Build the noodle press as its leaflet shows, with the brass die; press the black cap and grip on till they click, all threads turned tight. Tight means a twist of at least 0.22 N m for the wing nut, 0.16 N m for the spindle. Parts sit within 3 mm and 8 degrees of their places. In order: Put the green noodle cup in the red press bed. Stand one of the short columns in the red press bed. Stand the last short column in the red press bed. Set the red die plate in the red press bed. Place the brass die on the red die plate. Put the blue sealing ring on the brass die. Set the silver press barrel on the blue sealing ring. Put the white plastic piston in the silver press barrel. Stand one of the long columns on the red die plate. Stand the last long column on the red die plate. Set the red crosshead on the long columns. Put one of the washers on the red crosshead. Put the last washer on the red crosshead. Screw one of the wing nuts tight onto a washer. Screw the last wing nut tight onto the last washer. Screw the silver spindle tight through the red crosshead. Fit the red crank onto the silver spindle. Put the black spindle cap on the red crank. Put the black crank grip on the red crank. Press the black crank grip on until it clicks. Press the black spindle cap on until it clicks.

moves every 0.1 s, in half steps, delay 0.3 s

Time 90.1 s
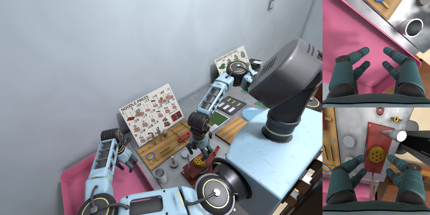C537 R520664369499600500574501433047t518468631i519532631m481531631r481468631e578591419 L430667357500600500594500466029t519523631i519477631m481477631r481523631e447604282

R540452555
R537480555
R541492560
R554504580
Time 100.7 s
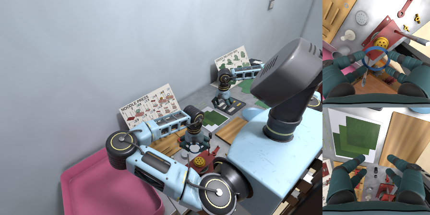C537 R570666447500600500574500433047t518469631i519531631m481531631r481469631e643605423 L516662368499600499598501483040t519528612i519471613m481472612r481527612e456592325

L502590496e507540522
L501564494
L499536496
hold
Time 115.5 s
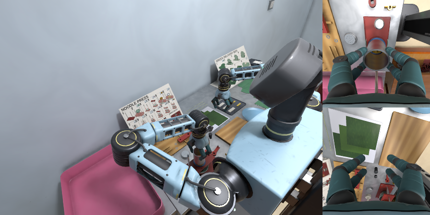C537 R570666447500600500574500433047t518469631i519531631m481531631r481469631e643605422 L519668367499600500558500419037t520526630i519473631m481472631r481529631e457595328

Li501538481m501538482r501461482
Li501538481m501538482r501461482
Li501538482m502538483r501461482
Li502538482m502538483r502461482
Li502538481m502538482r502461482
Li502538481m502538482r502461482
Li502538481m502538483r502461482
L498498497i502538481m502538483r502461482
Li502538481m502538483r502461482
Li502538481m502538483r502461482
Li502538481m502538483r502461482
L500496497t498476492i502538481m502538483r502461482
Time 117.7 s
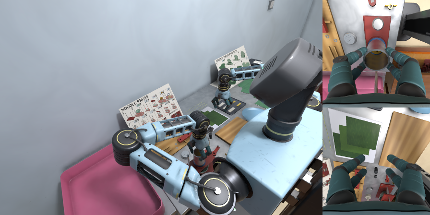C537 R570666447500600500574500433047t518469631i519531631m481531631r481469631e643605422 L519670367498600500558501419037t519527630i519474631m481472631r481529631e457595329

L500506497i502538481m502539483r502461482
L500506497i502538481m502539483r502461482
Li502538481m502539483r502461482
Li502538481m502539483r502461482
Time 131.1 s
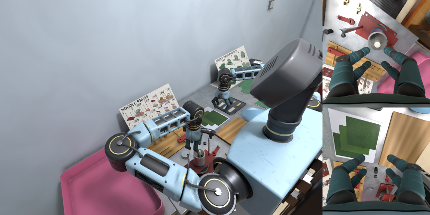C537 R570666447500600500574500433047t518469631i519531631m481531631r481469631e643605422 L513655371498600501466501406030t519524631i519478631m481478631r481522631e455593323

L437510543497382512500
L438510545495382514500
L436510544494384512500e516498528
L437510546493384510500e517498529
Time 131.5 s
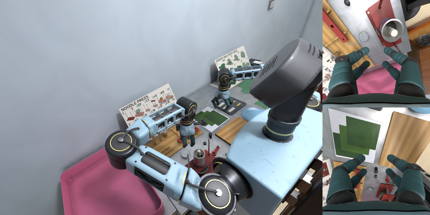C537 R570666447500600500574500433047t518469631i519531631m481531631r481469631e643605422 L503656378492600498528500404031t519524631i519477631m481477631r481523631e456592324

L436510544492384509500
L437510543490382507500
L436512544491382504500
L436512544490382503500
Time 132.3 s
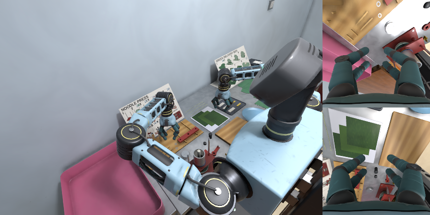C537 R570666447500600500574500433047t518469631i519531631m481531631r481469631e643605422 L482660394501597477600500508031t519524631i519477631m481477631r481523631e461595334

L435512540492384493500
L436510541494384492500
L436510541496382491500
L435510540497382490500
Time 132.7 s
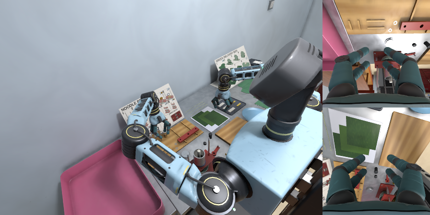C537 R570666447500600500574500433047t518469631i519531631m481531631r481469631e643605422 L472661401520595478573501569031t519524631i519477631m481477631r481523631e463600337

L436512539500382490500
L436512539501384489500
L440514536504388489500
L450524530506406491500
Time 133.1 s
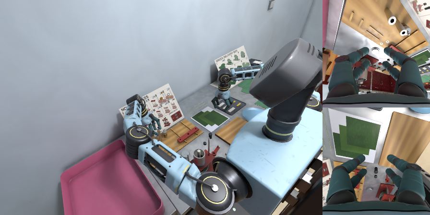C537 R570666447500600500574500433047t518469631i519531631m481531631r481469631e643605422 L461663409535593494513501599031t519524631i519477631m481477631r481523631e463604338

L463536521505428494500
L479540511503458498500
L491534504
L500522500
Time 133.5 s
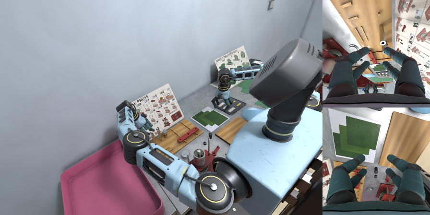C537 R570666447500600500574500433047t518469631i519531631m481531631r481469631e643605422 L452666416537591518454501589031t519524631i519477631m481477631r481523631e459607334

L503512498
L502504496
hold
hold
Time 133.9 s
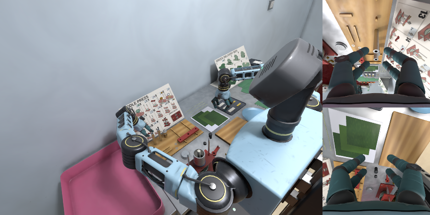C537 R570666447500600500574500433047t518469631i519531631m481531631r481469631e643605422 L450672417535591524443501582031t519524631i519477631m481477631r481523631e459609334

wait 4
L502498496
hold
hold
hold
L502512496
L502526496
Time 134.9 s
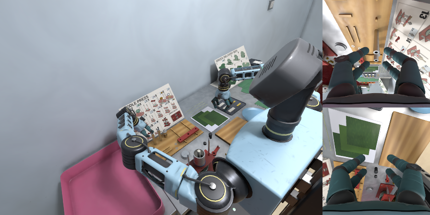C537 R570666447500600500574500433047t518469631i519531631m481531631r481469631e643605422 L450672417535591524443501582031t519524631i519477631m481477631r481523631e459609333

L502544496
L502556496
L500562497
L500562497
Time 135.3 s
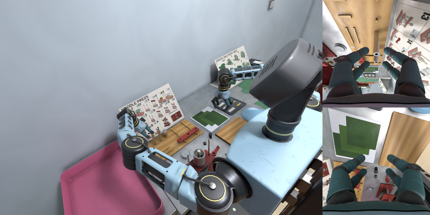C537 R570666447500600500574500433047t518469631i519531631m481531631r481469631e643605422 L450676417535591524443501582031t519524631i519477631m481477631r481523631e459611334

L502550496
L502534496
L499518496
hold
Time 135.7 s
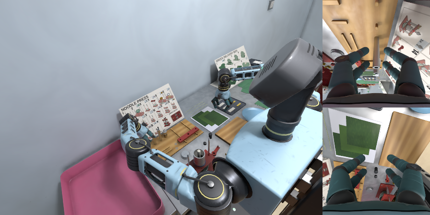C537 R570666447500600500574500433047t518469631i519531631m481531631r481469631e643605422 L450686417535591524443501582031t519524631i519477631m481477631r481523631e461617336

L502502496
Lt500496500i500504500m500504500r500496500
hold
Li500504500m500504500r500496500
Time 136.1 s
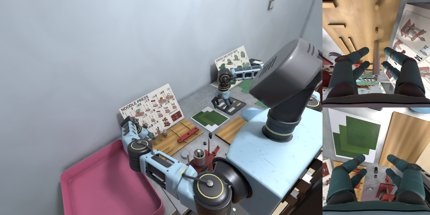C537 R570666447500600500574500433047t518469631i519531631m481531631r481469631e643605422 L450689417535591524443501582031t519524631i519477631m481477631r481523631e461618336

Lt500496500i500504500m500504500r500496500
Li500504500m500504500r500496500
Lt500496500i500504500m500504500r500496500
Lt500496500i500504500m500504500r500496500
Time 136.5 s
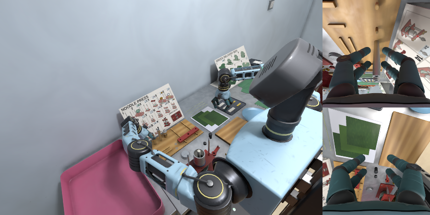C537 R570666447500600500574500433047t518469631i519531631m481531631r481469631e643605422 L450689417535591524443501582022t519519631i519481631m481481631r481519631e461618336

Li500504500m500504500r500496500
Lt500496500i500504500m500499500r500501500
Lt500496501i500504501m500499500
Li500504501
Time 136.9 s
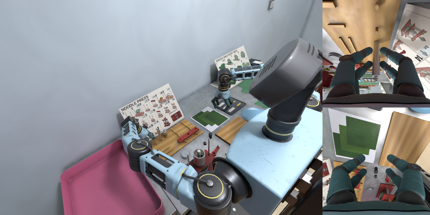C537 R570666447500600500574500433047t518469631i519531631m481531631r481469631e643605422 L450689417535591524443501582013t519515631i519486631m481484631r481516631e461618336

Lt499496500i500505500
Lt499494500i500506500
Li500506500
Lt500499499i500502499m500502499r500498499
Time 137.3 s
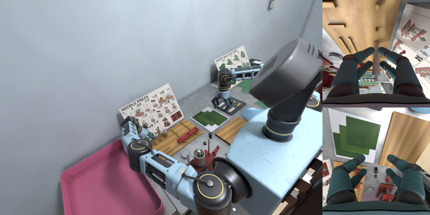C537 R570666447500600500574500433047t518469631i519531631m481531631r481469631e643605422 L450689417535591524443501582004t519510631i519490631m481483631r481517631e461618336

Lt500496498i500508497m500509498r500491498
Li500506497m500508498r500493498
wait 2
L500484497
L500470497
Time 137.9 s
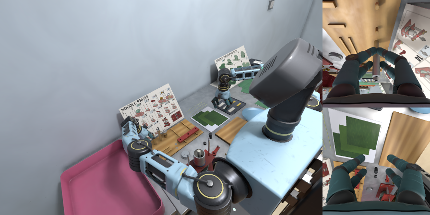C537 R570666447500600500574500433047t518469631i519531631m481531631r481469631e643605422 L450689417535591524443501582000t518507631i519494631m481485631r481516631e461618336

L500456497
L502450496t500497499
L502444496e495464496
L505438494t500498499e492462493
L515430481500508500500i500504498
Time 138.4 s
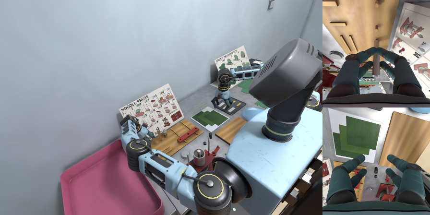C537 R570666447500600500574500433047t518469631i519531631m481531631r481469631e643605422 L450684417535591524443500582000t518507631i519494631m481485631r481516631e460615335

L529424463500518500500
L553420437502532499500
L571416415500542497500m500506498
L586414402500550497500
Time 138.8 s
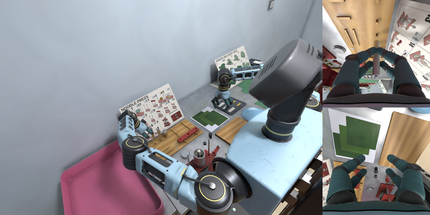C537 R570666447500600500574500433047t518469631i519531631m481531631r481469631e643605422 L451674416535591523444500583000t518507631i519494631m481485631r481516631e457608331

L593414394499556498500
L594414393499558498500
L594414393499558498500e489462440
L594414393499556498500e493466445
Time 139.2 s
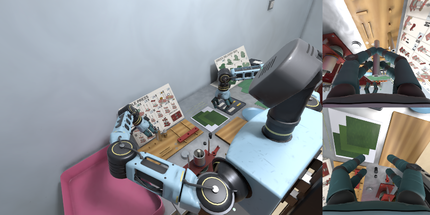C537 R570666447500600500574500433047t518469631i519531631m481531631r481469631e643605422 L463661403539591515465500594000t518507631i519494631m481485631r481516631e451599317

L594414393497556500500e498466451
L594414393496558498500e500470457
L593416394496558498500e503470465
L589420399498554497500
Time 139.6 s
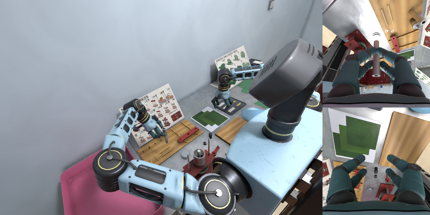C537 R570666447500600500574500433047t518469631i519531631m481531631r481469631e643605422 L478647385542591502496499600000t518507631i519494631m481485631r481516631e449593306

L581430408499548498500t500498499
L562456427499538498500
L544486449499528498500
L525512471
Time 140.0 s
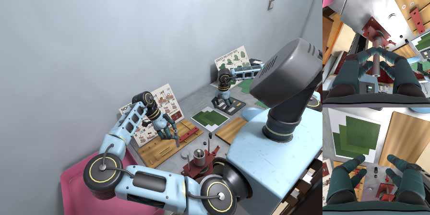C537 R570666447500600500574500433047t518469631i519531631m481531631r481469631e643605422 L493633368540591488527500596000t518507631i519494631m481485631r481516631e450588300

L512524486498508497500i500503498
L502520493
L502512496
L500506497
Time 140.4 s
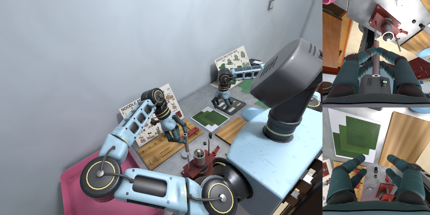C537 R570666447500600500574500433047t518469631i519531631m481531631r481469631e643605423 L501631359538591482541500591000t518507631i519494631m481485631r481516631e450588299

hold
hold
hold
hold
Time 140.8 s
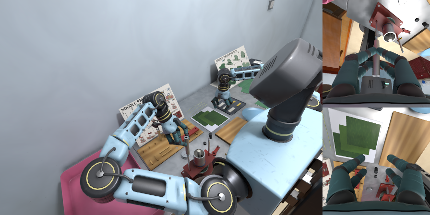C537 R570666447500600500574500433047t518469631i519531631m481531631r481469631e643605422 L501633359539590481542501591000t518507631i519494631m481485631r481516631e450589299

hold
hold
hold
hold
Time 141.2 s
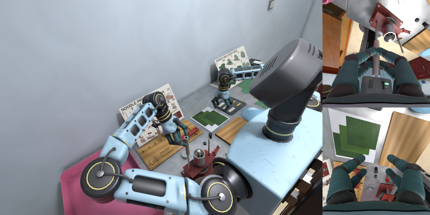C537 R570666447500600500574500433047t518469631i519531631m481531631r481469631e643605422 L501633359539590481542501591000t518507631i519494631m481485631r481516631e450589299

hold
hold
hold
hold
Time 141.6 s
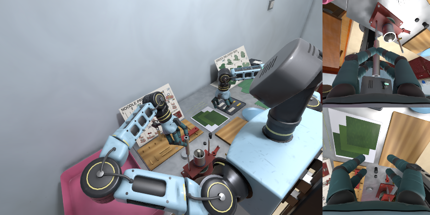C537 R570666447500600500574500433047t518469631i519531631m481531631r481469631e643605422 L501633359539590481542501591000t518507631i519494631m481485631r481516631e450589299

hold
hold
L500500497498500501500
L499502496497500500500
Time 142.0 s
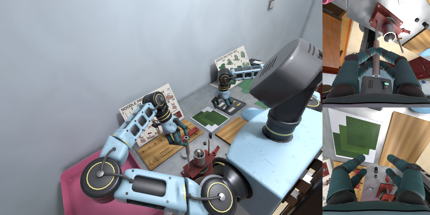C537 R570666447500600500574500433047t518469631i519531631m481531631r481469631e643605422 L501633359539590481542501591000t518507631i519494631m481485631r481516631e450589299

L499504496
L500504497
L500504497
L500504497
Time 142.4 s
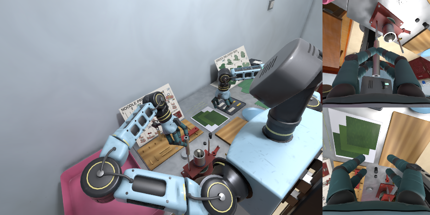C537 R570666447500600500574500433047t518469631i519531631m481531631r481469631e643605422 L500634359539590480542502591000t518507631i519494631m481485631r481516631e449589299

L500504497
L500504497
L502504499
L502504499
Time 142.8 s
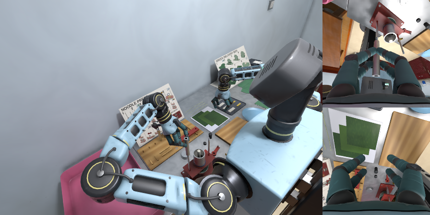C537 R570666447500600500574500433047t518469631i519531631m481531631r481469631e643605422 L500635359539590480542502591000t518507631i519494631m481485631r481516631e449590299

L502504499
L500502497
hold
hold
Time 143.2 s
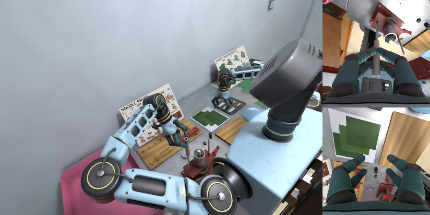C537 R570666447500600500574500433047t518469631i519531631m481531631r481469631e643605422 L500636359539590480542502591000t518507631i519494631m481485631r481516631e449590299

hold
L500518497
L500540497
L499564498e495518504
L499578498e496520508
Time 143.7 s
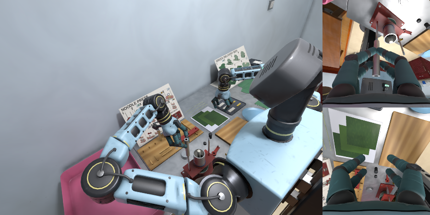C537 R570666447500600500574500433047t518469631i519531631m481531631r481469631e643605422 L500636359539590480542502591000t518507631i519494631m481485631r481516631e449590299

L499588498
L500590497
L500592497
L500588497
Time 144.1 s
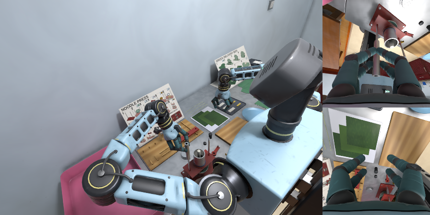C537 R570666447500600500574500433047t518469631i519531631m481531631r481469631e643605422 L500647359539590480542502591000t518507631i519494631m481485631r481516631e448594300

L500578497
L500564497
L500546497
L500532497
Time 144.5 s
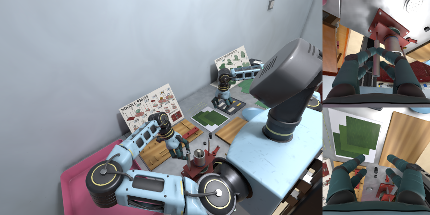C537 R570666447500600500574500433047t518469631i519531631m481531631r481469631e643605422 L500662359539590480542502591000t518507631i519494631m481485631r481516631e447599302

L500518497
hold
hold
hold
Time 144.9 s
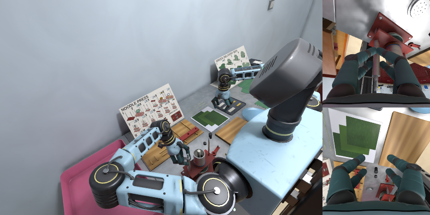C537 R570666447500600500574500433047t518469631i519531631m481531631r481469631e643605422 L500670359539590480542502591000t518507631i519494631m481485631r481516631e447602303

hold
Lt500500499i500502499m500505499r500495499
Lt500507500i500494500m500500499r500500499
Lt500514501i500485501m500494500r500505500
Lt500515501i500483501m500492500r500507500
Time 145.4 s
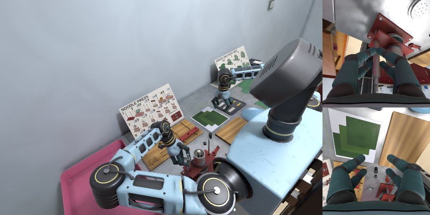C537 R570666447500600500574500433047t518469631i519531631m481531631r481469631e643605422 L500671359539590480542502591000t518507631i519494631m481485631r481516631e447602303

Lm500493500
Li500494500m500496500
L502498499
hold
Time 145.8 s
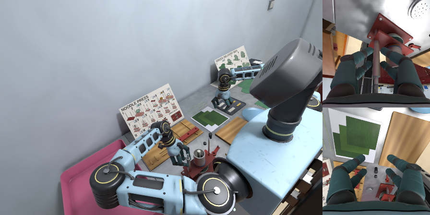C537 R570666447500600500574500433047t518469631i519531631m481531631r481469631e643605422 L500671359539590480542502591024t518521631i519480631m481480631r481520631e447602303

Lt500499500
hold
L491494502i500501500
L478488507
L470476510
L473468511e503482500
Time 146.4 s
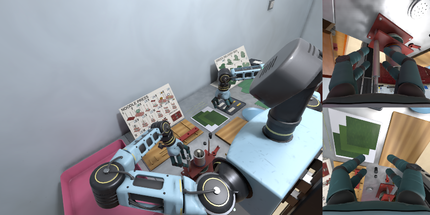C537 R570666447500600500574500433047t518469631i519531631m481531631r481469631e643605422 L500671359539590480542502591030t518523631i519477631m481477631r481523631e447602303

L478464514500496500500t500501500i500499500m500499500r500501500e503480500
L480468523500490500500
L469476549500476500500
L452488579501462502500
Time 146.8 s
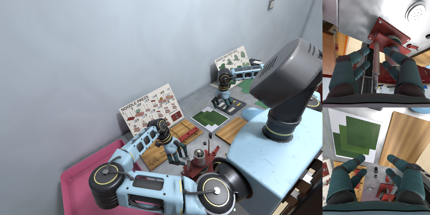C537 R570666447500600500574500433047t518469631i519531631m481531631r481469631e643605422 L496667361539590480542502591029t518523631i519478631m481477631r481523631e447600302

L436498607501448502500
L426504624501438502500
L422504635501432502500
L422504638503430500500e522504574
